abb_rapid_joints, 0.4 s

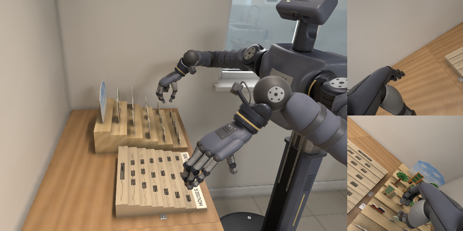R joints 33 73 -29 132 52 -83 55, 456 -315 1055, 0 0 -100, 99 -12 0, 18, tips 15 30 124, 24 63 125, 6 64 125, -10 41 66, -22 39 59. L joints 69 65 -46 106 67 -86 33, 557 352 1163, 0 0 -100, -100 0 0, 96, tips 15 12 123, 21 -106 124, 4 -106 125, -13 -107 122, -28 -104 102. Torso joints 761. Base. Camera 807 781 1549, -30 -84 -45, -95 31 6
T_ROB_R: MoveAbsJ [32.5,72.6,-28.6,132.5,51.7,-82.6,55.4], vmax, fine, tool0;
T_ROB_R: g_MoveTo 18.2;
T_ROB_R: Set_thumb [15.2,29.9,124.0];
T_ROB_R: Set_index [23.6,62.6,125.4];
T_ROB_R: Set_middle [6.0,63.7,125.1];
T_ROB_R: Set_ring [-10.2,40.5,65.8];
T_ROB_R: Set_little [-21.5,39.0,59.2];
T_ROB_L: MoveAbsJ [69.4,65.0,-46.0,105.6,67.0,-85.7,32.5], vmax, fine, tool0;
T_ROB_L: g_MoveTo 96.0;
T_ROB_L: Set_thumb [15.1,12.0,123.1];
T_ROB_L: Set_index [21.1,-105.7,124.2];
T_ROB_L: Set_middle [4.0,-106.2,125.3];
T_ROB_L: Set_ring [-12.5,-106.9,121.5];
T_ROB_L: Set_little [-28.1,-104.4,102.2];
Set_torso [761.1];
Set_base [0.0,0.0,0.0];

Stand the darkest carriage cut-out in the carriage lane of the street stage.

T_ROB_R: MoveAbsJ [16.8,90.4,-29.3,136.2,47.1,-62.6,66.5], vmax, fine, tool0;
T_ROB_R: g_MoveTo 20.1;
T_ROB_R: Set_thumb [15.2,28.9,123.9];
T_ROB_R: Set_index [23.4,64.4,125.3];
T_ROB_R: Set_middle [6.0,64.6,125.0];
T_ROB_R: Set_ring [-10.2,40.7,66.1];
T_ROB_R: Set_little [-21.0,38.8,59.8];
T_ROB_L: MoveAbsJ [69.5,64.9,-46.1,105.5,66.9,-85.7,32.5], vmax, fine, tool0;
Set_base [0.1,0.0,0.0];
